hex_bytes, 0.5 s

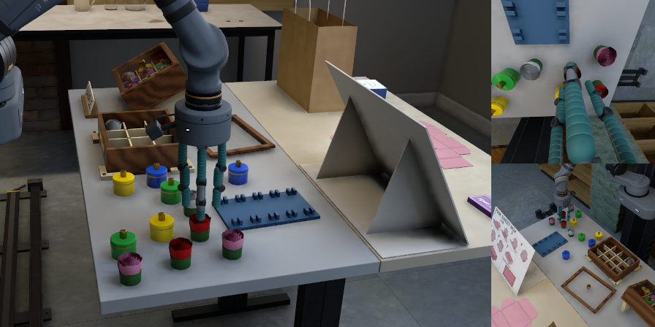R -55 559 1007, 0 100 1, 89 0 -46, 51. Base. Camera 1435, 2 42 91, 100 -5 0

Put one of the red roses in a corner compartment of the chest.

8047ED8478008008009AE800800800
